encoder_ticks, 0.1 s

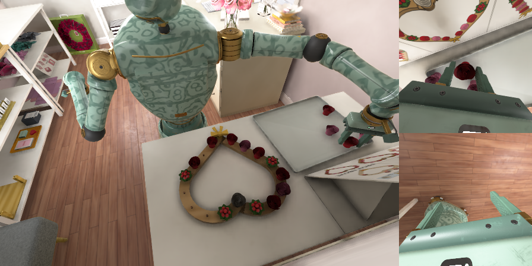R joints 38 27 141 126 89 139 30, -88 -485 698, -17 -6 -98, -93 -32 19, 110. L joints 108 71 -93 68 125 -108 3, 538 575 828, -1 0 -100, -46 -89 0, 46. Torso joints 166. Base. Camera 833 1 1398, -63 8 -77, 20 98 -6
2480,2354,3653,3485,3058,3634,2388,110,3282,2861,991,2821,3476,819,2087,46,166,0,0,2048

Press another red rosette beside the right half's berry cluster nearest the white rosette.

2480,2353,3652,3485,3059,3634,2389,110,3333,2854,1005,2842,3516,729,2144,34,167,0,0,2048
